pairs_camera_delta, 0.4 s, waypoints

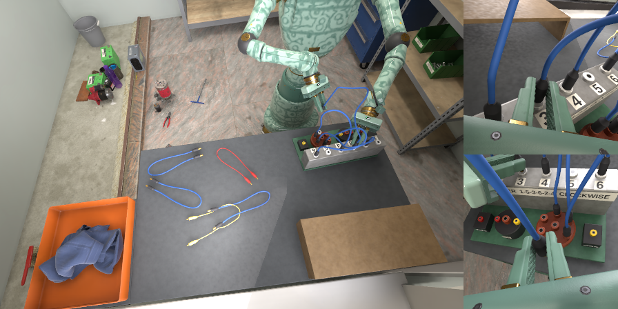R 400 -205 1020, 42 86 30, -85 49 -19, 14. L 530 -51 981, -42 91 -4, -88 -39 28, 14. Base. Camera 1028, -7 -45 -89

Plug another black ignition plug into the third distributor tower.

R: position x=+0 y=+0 z=+0 rotation rx=+0.7 ry=-0.1 rz=+0.1 grip=-14 | L: position x=+3 y=+5 z=+15 rotation rx=+2.2 ry=+0.7 rz=-1.0 grip=-14 | base forward=+0 left=+0 turn_left=+0.0
